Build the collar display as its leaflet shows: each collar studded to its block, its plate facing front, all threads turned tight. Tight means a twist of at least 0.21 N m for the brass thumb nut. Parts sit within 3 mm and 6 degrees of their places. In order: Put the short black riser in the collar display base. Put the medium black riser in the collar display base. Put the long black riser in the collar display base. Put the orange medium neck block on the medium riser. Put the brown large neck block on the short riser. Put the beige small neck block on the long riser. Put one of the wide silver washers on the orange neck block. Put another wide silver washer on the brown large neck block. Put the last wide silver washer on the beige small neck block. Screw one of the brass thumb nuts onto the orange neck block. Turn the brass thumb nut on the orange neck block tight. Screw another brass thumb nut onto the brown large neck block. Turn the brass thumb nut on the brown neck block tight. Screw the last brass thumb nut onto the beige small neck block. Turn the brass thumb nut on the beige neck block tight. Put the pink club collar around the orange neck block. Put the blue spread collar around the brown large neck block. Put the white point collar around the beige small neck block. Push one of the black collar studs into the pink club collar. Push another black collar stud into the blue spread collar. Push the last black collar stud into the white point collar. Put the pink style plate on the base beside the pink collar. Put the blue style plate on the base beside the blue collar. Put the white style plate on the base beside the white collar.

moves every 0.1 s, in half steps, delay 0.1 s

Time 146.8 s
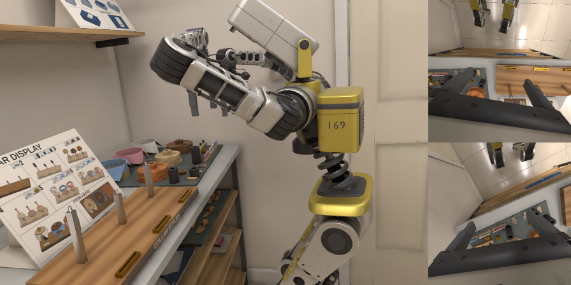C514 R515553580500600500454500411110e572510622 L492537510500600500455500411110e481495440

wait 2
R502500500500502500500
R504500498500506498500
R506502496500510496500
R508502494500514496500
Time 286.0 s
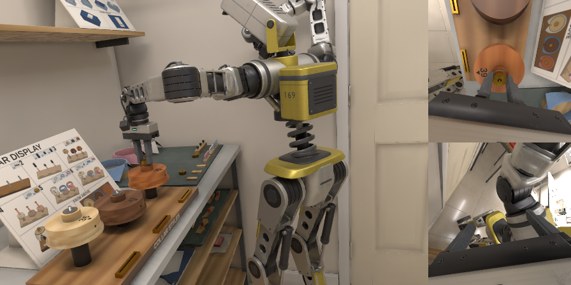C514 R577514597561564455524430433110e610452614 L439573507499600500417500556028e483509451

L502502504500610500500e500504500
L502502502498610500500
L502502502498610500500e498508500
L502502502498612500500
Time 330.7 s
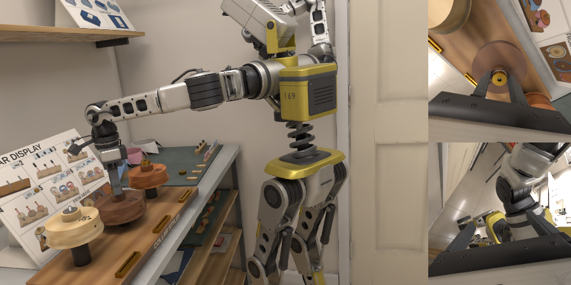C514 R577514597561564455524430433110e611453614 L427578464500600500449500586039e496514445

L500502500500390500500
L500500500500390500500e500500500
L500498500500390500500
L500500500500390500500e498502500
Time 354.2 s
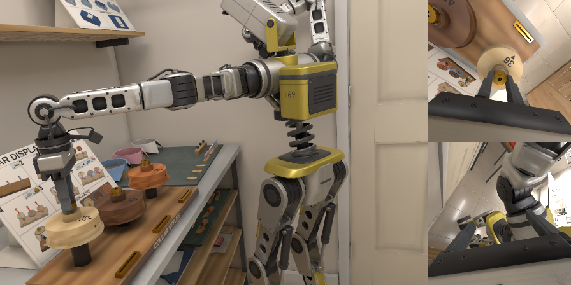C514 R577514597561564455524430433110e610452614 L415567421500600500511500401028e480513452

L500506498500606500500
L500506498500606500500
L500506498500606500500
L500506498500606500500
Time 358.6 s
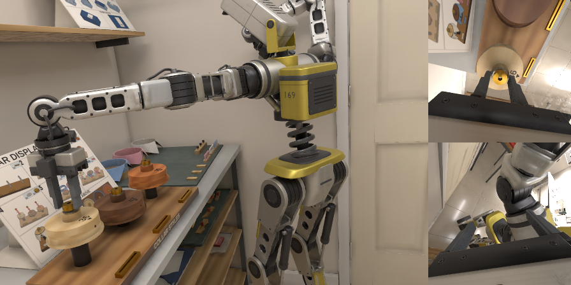C514 R577514597561564455524430433110e610452614 L415567420500600500599500488038e480513452

L500500500502390500500
L500500502500390500500e502490500
L500500500500390500500
L500498500500390500500
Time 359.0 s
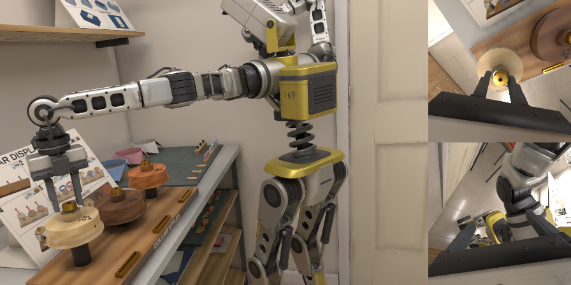C514 R577514597561564455524430433110e610452614 L415567421500600500575500566038e480512452

L500500500500390500500
L500500500500390500500
L500500500500398500500
L500500500500436500500
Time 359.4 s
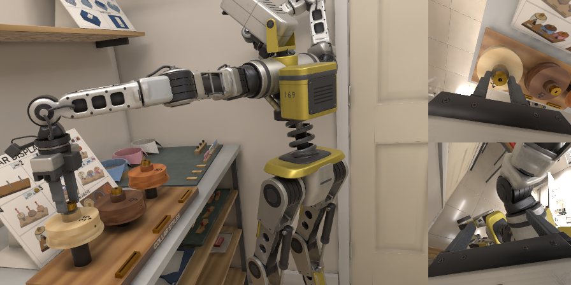C514 R577514597561564455524430433110e610452614 L415567421499600500502500600038e480511452

hold
hold
L500500500500500500462
hold
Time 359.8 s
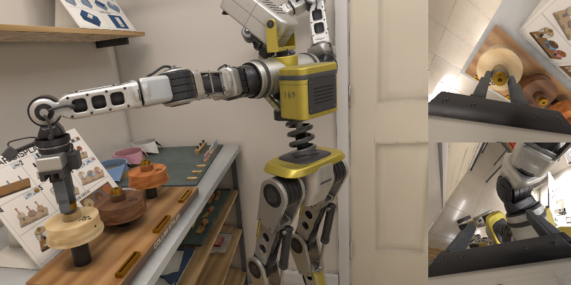C514 R577514597561564455524430433110e610452614 L415567421499600500484500599038e480511452

hold
hold
L500500498500508500500
L500500498500546500500
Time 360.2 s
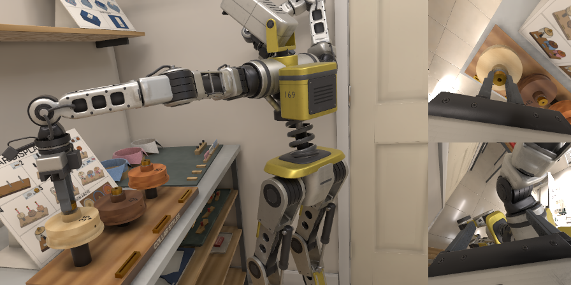C514 R577514597561564455524430433110e610452614 L415567421499600500484500599026e480511452

L500500498500588500500
L500500498500608500500
L500500498500612500500
L500500496500612500500
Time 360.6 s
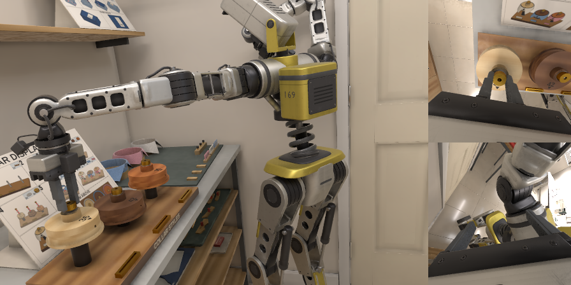C514 R577514597561564455524430433110e610452614 L415567421500600500547500588026e480512452

L500500496500610500500
L500500496498610500500
L500500496498612502500
L498500496500612502500e496498500
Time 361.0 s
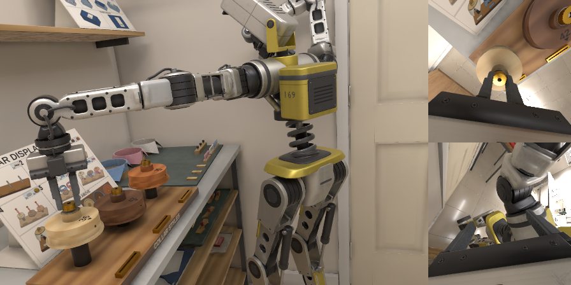C514 R577514597561564455524430433110e610452614 L415567421500600500597500524026e480513452

L498500494500612502500
L498500494498612502500
L498500494498612502500
L496500496498610502500
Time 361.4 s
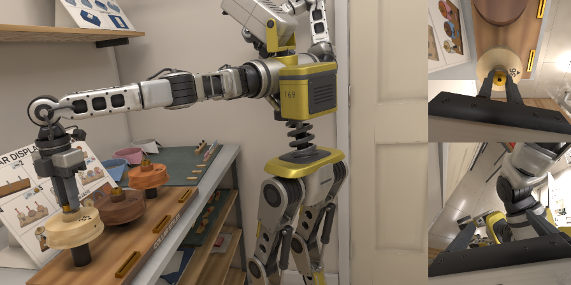C514 R577514597561564455524430433110e610452614 L415567421500600501583500444026e480513452

L496500496498610502500
L496500496500612502500
L496500496500612502500
L496500496500612504500
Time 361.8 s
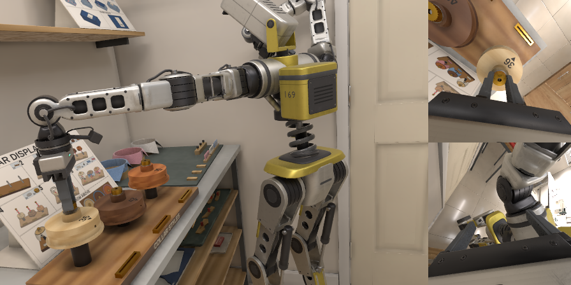C514 R577514597561564455524430433110e610452614 L415567421501600500514500401026e480514452

L496500496500612504500
L496500498500612502500
L496500498500612502500
L496500498500612502500
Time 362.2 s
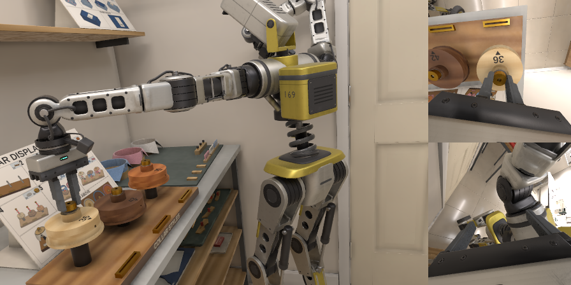C514 R577514597561564455524430433110e610452614 L415567421500600500436500423026e480514452

L496500498500612502500e500492502
L496500500500612502500
L496500500500612502500
L496500500500610502500
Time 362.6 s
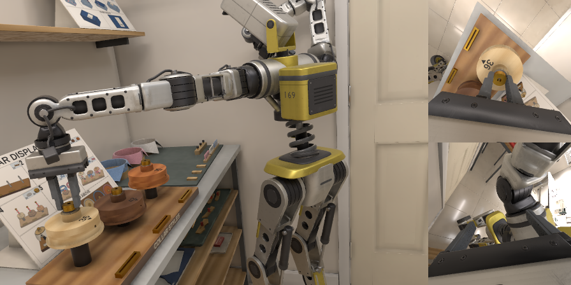C514 R577514597562564455524430433110e610452614 L415568421500600500400500497026e480514452

L498500500500610502500
L498500500500610502500
L498500500500604502500
L498500500500564502500
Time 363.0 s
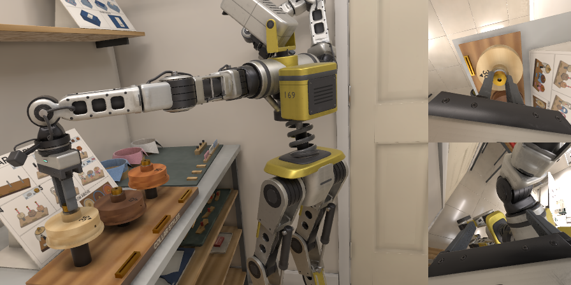C514 R577514597561564455524430433110e610452614 L415568421500600500430500571026e480514452

L500500498500522502500
hold
hold
L500500498502500500512
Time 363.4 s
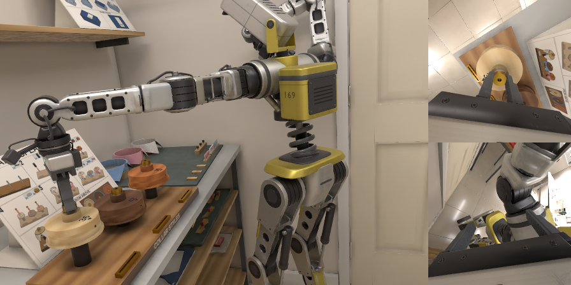C514 R577514597561564455524430433110e610452614 L415568421500600500445500583026e480515452

hold
hold
hold
L500500502500492500500
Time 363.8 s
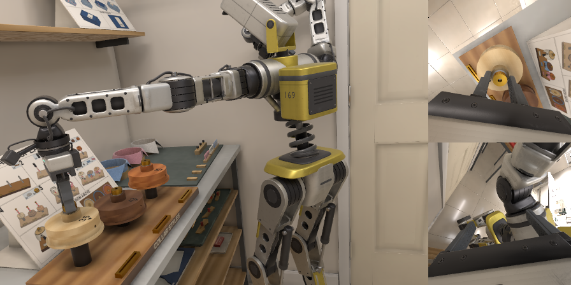C514 R577514597561564455524430433110e610452614 L415568420500600501445500583038e479515452

L500500500500452500500
L500500500500412500500
L500500500500394500500
L500500500500390500500
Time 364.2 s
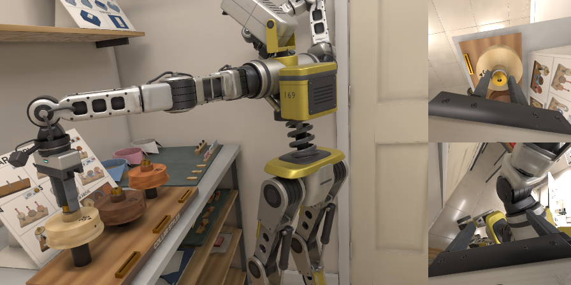C514 R577514597561564455524430433110e610452614 L415568421500600501414499551038e480515452

L500500500500390500500
L500500500500390500500
L500500500500390500500e500492500
L500500500500390498500
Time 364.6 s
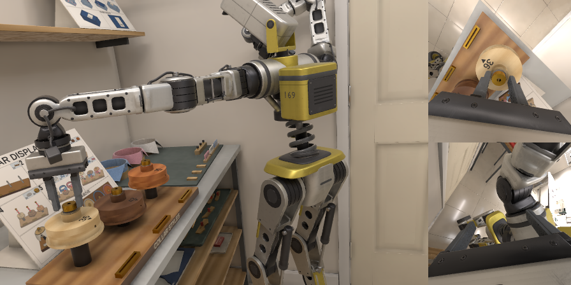C514 R577514597562564455524430433110e610452614 L415568420499600500404499470038e480515452

L500500500502390498500
L498500502502390500500
L500500500500390500500
L502500500500390500500
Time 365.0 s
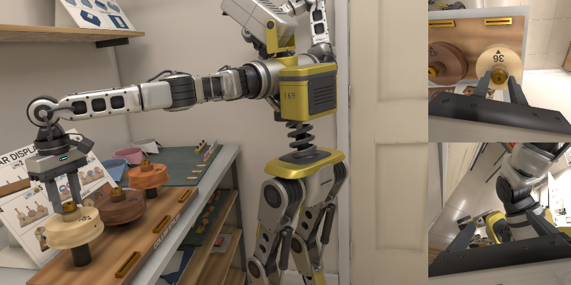C514 R577514597562564455524430433110e610452614 L414568421500600501458500409038e479514452

L500500500500390500500
L500500500500390500500
L500500500500390500500
L500500500500390500500
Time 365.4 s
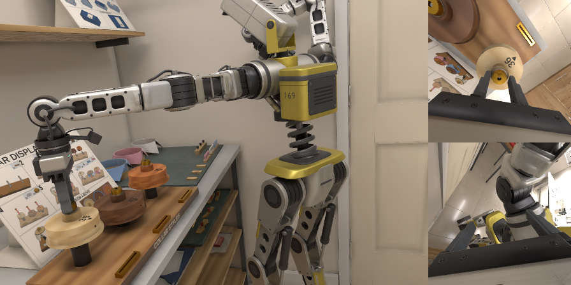C514 R577514597561564455524430433110e610452614 L415568420500600500539500408038e480514452

L500500500502390500500e500490502
L500500500502390500500
L500500500500390500500
L500500502500390500500
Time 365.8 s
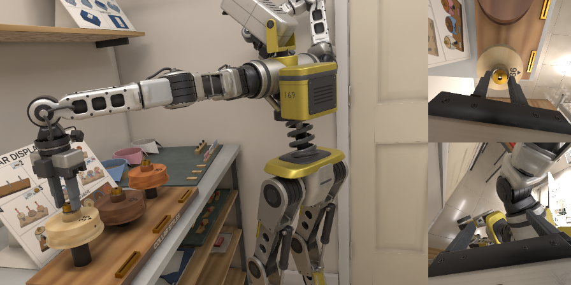C514 R577514597561564455524430433110e610452614 L415568420500600500595501468038e480512452

L500500500500390500500
L500500500500390500500
L500500500502390500500
L500500500502390500500
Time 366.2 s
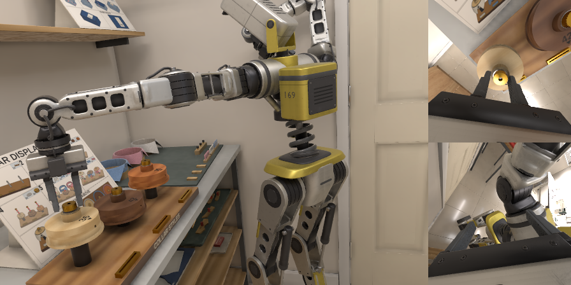C514 R577514597562564455524430433110e610452614 L415568421500600500587500549038e480512452

L500500500500390500500
L500500500500390500500
L500500500500390500500
L500500500500398500500
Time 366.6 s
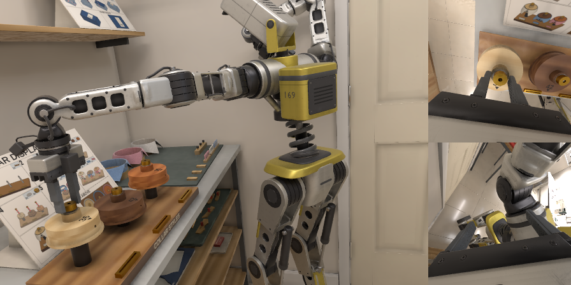C514 R577514597561564455524430433110e610452614 L415568421499600500522500597038e480512452

L500500500500436500500
hold
L500500500500496500500
L500500500500500500462
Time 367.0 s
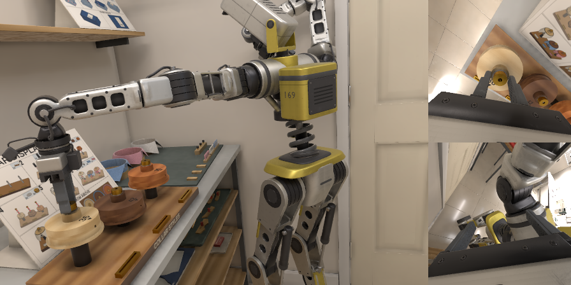C514 R577514597561564455524430433110e610452614 L415568421499600500484500599038e480512452

hold
hold
hold
L500500498500508500500
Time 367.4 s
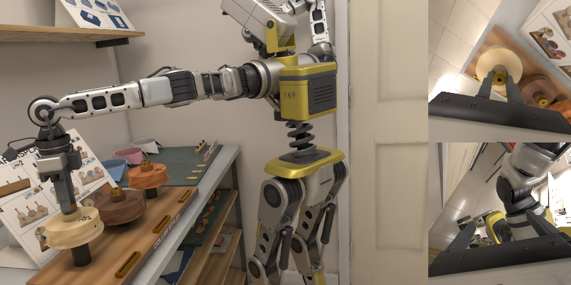C514 R577514597561564455524430433110e610452614 L415568421499600500484499599028e480512452

L500500498500546500500
L500500498498588500500
L500500498498608500500
L500500498500610500500e498496502
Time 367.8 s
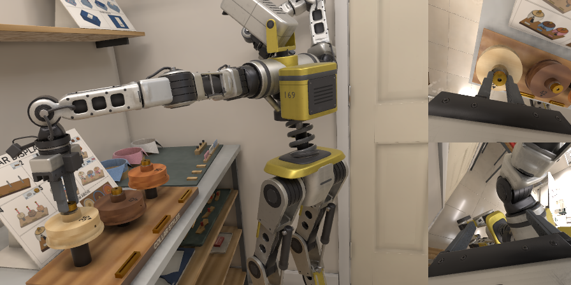C514 R577514597561564455524430433110e610452614 L415568421500600501528500596028e480512452

L500500496500610500500
L500500496498612502500
L500500496498612502500
L500500496498612500500
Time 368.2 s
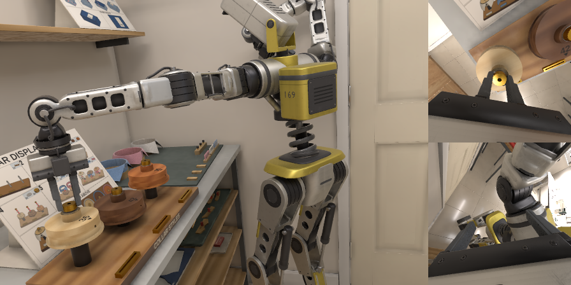C514 R577514597561564455524430433110e610452614 L415568421500600501590500544028e480512452

L498500496498612502500
L498500494500612502500
L498500494498612502500
L498500494498612502500
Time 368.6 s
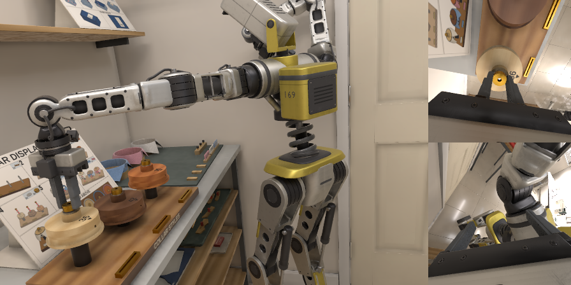C514 R577514597561564454524430433110e610452614 L415568421500600501593500463028e479513452

L496500496498610502500
L496500496500610502500
L496500496500612502500
L496500496500612504500
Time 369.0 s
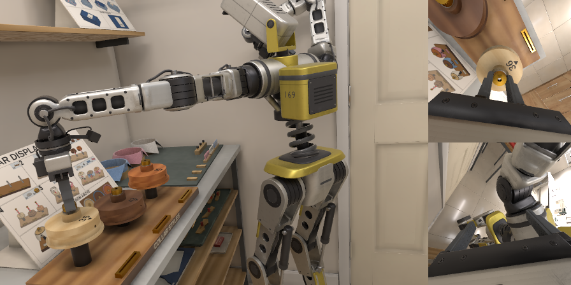C514 R577514597561564455524430433110e610452614 L415568421501600500535500406028e479514452

L496500496500612504500
L496500496500612502500
L496500498500612502500
L496500498500612502500e498494500
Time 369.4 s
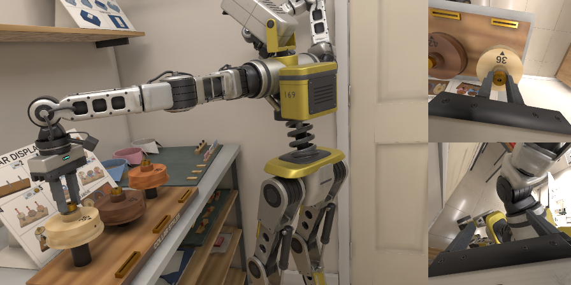C514 R577514597561564455524430433110e610452614 L415568421501600500454500411028e480515452

L496500498500612502500
L496500498500612502500
L496500500500612502500
L496500500500612502500
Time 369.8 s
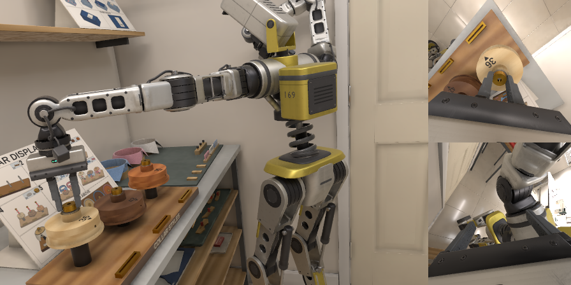C514 R577514597561564455524430433110e610452614 L415568421500600500403500475028e480514452

L496500500500612502500
L498500500500610502500
L498500500500610502500
L498500500500604502500
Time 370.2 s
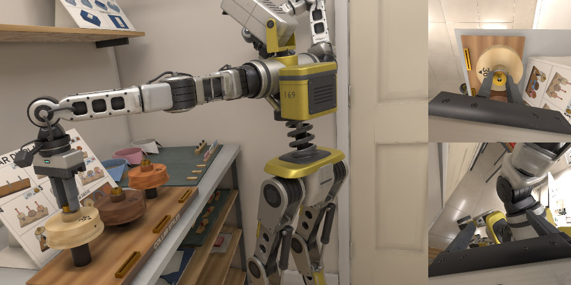C514 R577514597561564455524430433110e610452614 L415568421500600500417500556028e480515452

L498500500500564502500
L500500500500522502500
hold
hold
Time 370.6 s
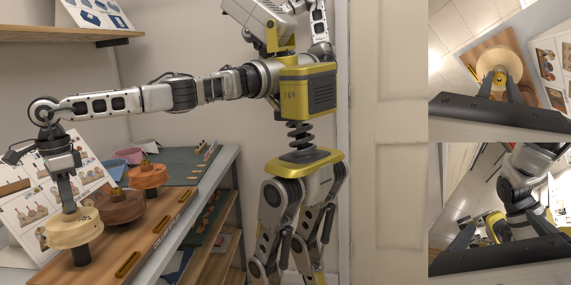C514 R577514597561564455524430433110e610452614 L415568421500600500445500583028e480515452

L500500498502500500510
hold
hold
hold
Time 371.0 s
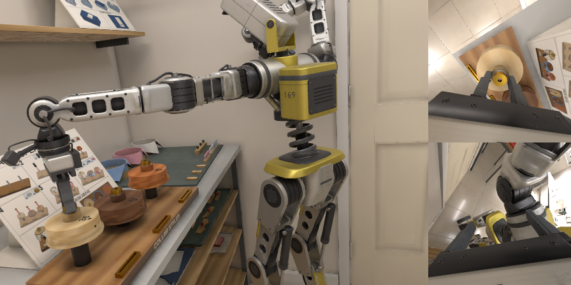C514 R577514597561564455524430433110e610452614 L415568420500600500445500583038e479515452

L500500500500492500500
L500500500500454500500
L500500500500412500500
L500500500500394500500
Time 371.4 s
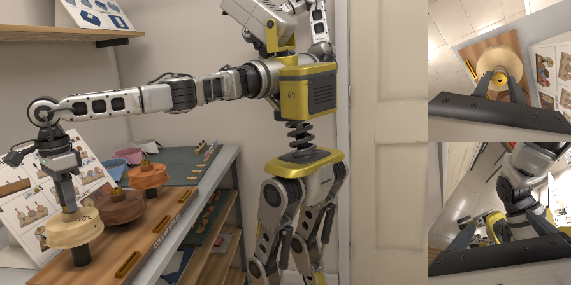C514 R577514597561564455524430433110e610452614 L415568420500600500426500568038e479515452

L500500500500390500500e502490500
L500500500500390500500
L500500500500390500500
L500500500500390500500
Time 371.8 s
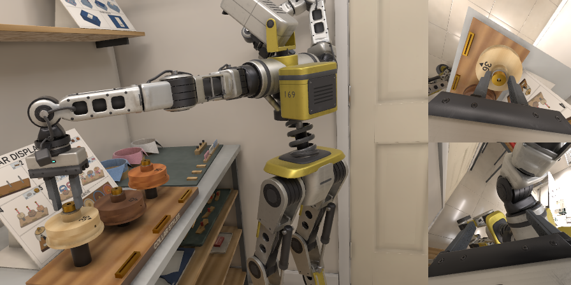C514 R577514597561564455524430433110e610452614 L415568420499600500400499491038e480514452

L500500500500390500500
L500500500502390500500
L500500500502390500500
L500500502500390498500
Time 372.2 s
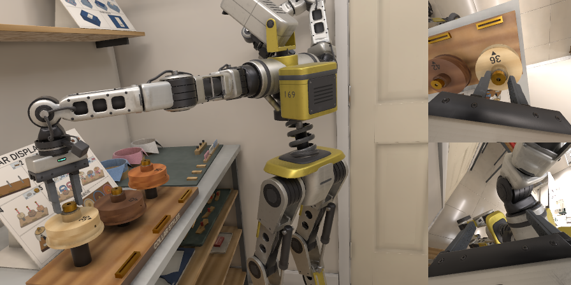C514 R577514597561564455524430433110e610452614 L415568420499600500440500420038e480514452

L500500502500390498500
L500500500500390500500
L500500500500390500500
L500500500502390500500
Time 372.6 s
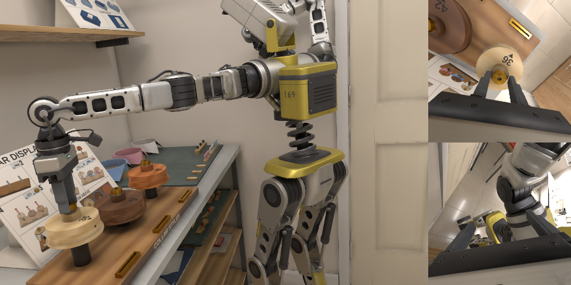C514 R577514597561564455524430433110e610452614 L415568421500600500519500402038e480514452

L500500500502390500500
L500500500500390500500e500492500
L500500500500390500500
L500500500500390500500
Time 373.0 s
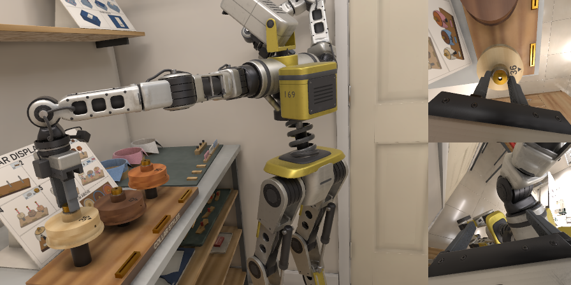C514 R577514597561564455524430433110e610452614 L414568421500600500586500449038e479513452

L500500500500390500500
L500500500500390500500
L500500500500390500500
L500500500500390500500
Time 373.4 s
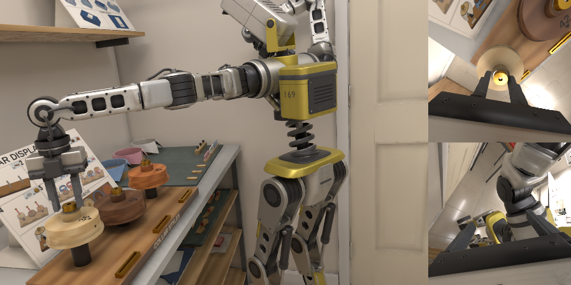C514 R577514597561564455524430433110e610452614 L414568421500600500596500529038e480513452

L500500500500390500500
L500500500502390500500e498492502
L500500500500390500500
L500500500500390500500
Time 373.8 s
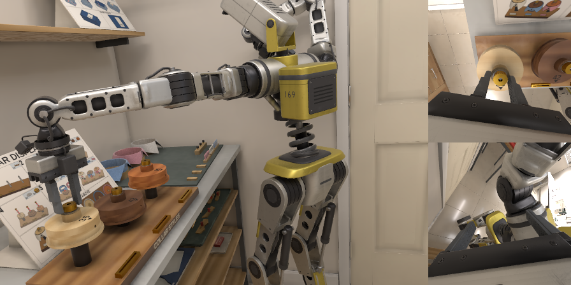C514 R577514597562564455524430433110e610452614 L415568420500600501542500591038e479512452

L500500500500398500500
L500500500500436500500
hold
hold
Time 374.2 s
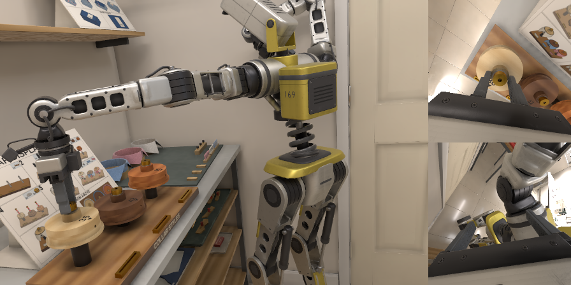C514 R577514597561564455524430433110e610452614 L414568421500600500484500599038e479511452

L500500500500500500462
hold
hold
hold
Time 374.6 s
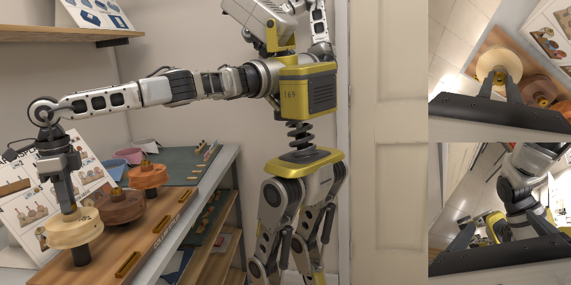C514 R577514597561564455524430433110e610452614 L414568421500600500484500599026e479511452

L500500498500508500500
L500500498500546500500
L500500498500588500500
L500500498500608500500
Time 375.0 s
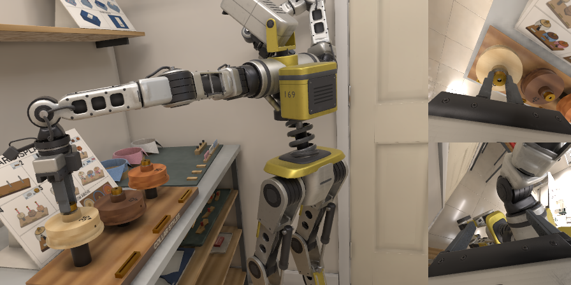C514 R577514597561564455524430433110e610452614 L414568421500600500508500600026e479512452

L500500498500612500500
L500500496500612502500
L500500496500612502500
L500500496500610502500
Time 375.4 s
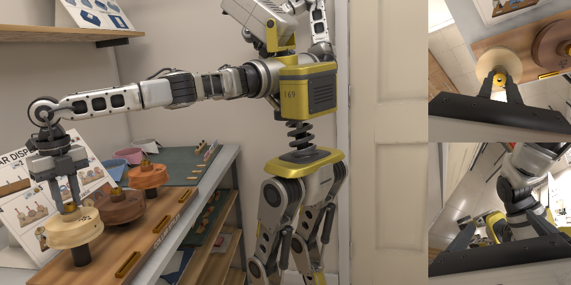C514 R577514597561564455524430433110e610452614 L415568421500600501579500561026e479513452

L500500494500610502500
L498500494500612502500
L498500494498612502500
L498500494498612502500
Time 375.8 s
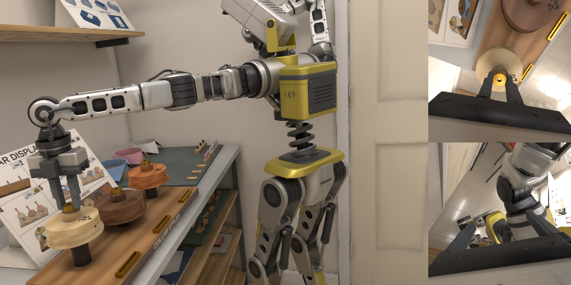C514 R577514597561564454524430433110e610452614 L415568421500600501598500482026e479514452

L498500494498612502500e502494500
L496500494498610502500
L496500494500610502500
L496500496500612504500
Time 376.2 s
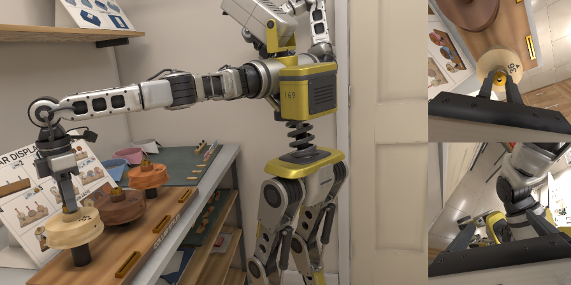C514 R578514597562564455524430433110e610452614 L415568421501600500553500415026e480513452

L494500496500612504500
L494500496500612502500
L494500496500612502500
L494500498500612502500
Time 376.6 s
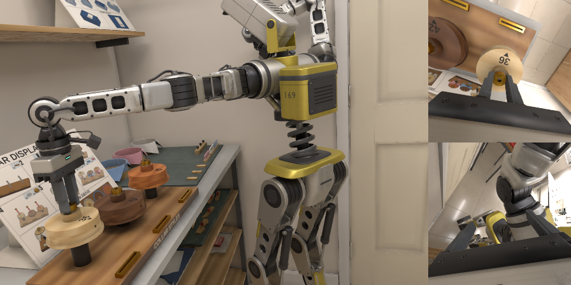C514 R578514597561564455524430433110e610452614 L415568421501600500473500404026e480514452

L494500498500612502500
L496500498502612502500
L496500500502612502500
L496500500500612502500
